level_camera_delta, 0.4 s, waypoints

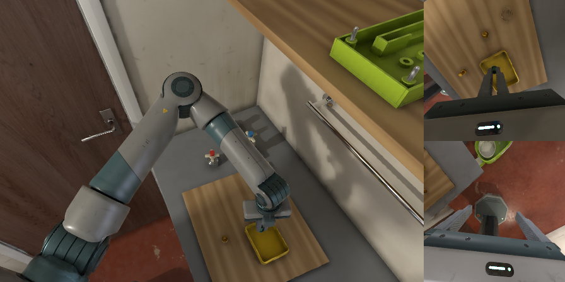R -136 628 -160, 0 100 0, -36 0 -93, 128. L 121 868 306, 0 100 0, 100 -1 7, 11. Camera 956, -4 79 61, 100 5 0

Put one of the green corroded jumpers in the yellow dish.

R500500500500500500500 L508521500500500500490
